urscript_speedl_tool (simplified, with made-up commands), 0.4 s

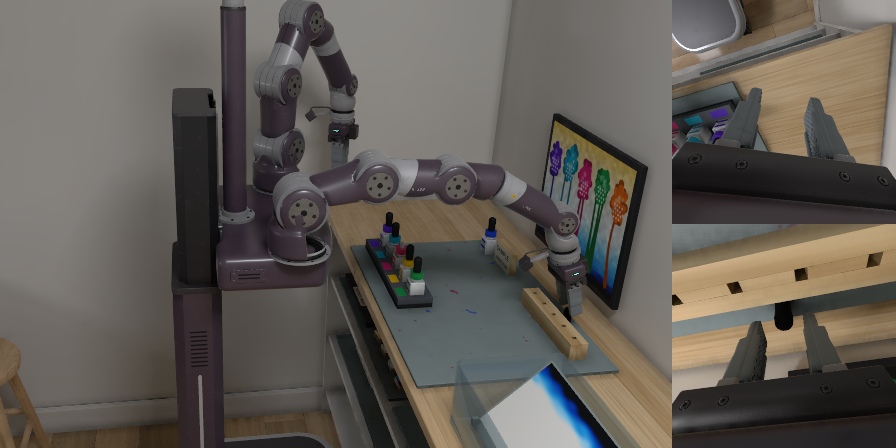R 572 842 1540, 27 96 5, -18 0 98, 40. L 39 694 2037, 0 100 0, 28 0 96, 46. Base. Camera 898, 2 40 92, 100 -4 0

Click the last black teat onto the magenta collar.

right: speedl(in_tool([0.014, 0.001, 0.050, 0.00, 0.00, 0.00]), a=5)
right: rq_move(145)
left: speedl(in_tool([0.000, 0.000, 0.000, 0.00, 0.00, 0.00]), a=5)
left: rq_move(129)
set_base([0.000, 0.000, 0.000])
